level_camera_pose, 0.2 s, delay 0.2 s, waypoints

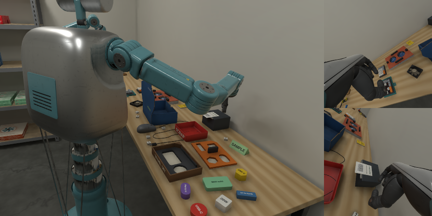R 331 414 1014, 0 100 4, 22 -4 97, 17, tips 17 24 106, 17 68 107, 6 43 74. L -325 195 1466, 3 100 2, -80 3 -60, 12, tips 18 -28 106, 17 -66 108, 7 -43 74. Base. Camera 1358, 1 38 93, 100 -3 0
R583603504500600504522496597017t500500500i500500500m500500500 L419549617503600502420503440012t500500500i500500500m500500500 B500500500

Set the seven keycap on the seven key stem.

R588623491501600503522497597014t500501499i500498500m500500499 Lt500500501i500501500
